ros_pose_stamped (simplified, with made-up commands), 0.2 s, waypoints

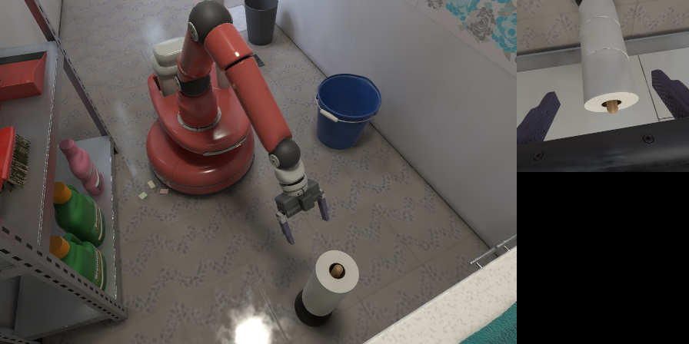R 688 80 441, 58 7 -81, -12 99 0, 110. Camera 956 -221 1245, -50 27 -82, 46 89 1
pose: {position: {x: 0.6876, y: 0.0798, z: 0.4409}, orientation: {x: -0.059, y: 0.950, z: 0.017, w: 0.305}}
gripper: {position: 0.1098}

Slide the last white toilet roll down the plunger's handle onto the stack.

pose: {position: {x: 0.6783, y: 0.0785, z: 0.4516}, orientation: {x: -0.059, y: 0.951, z: 0.017, w: 0.302}}
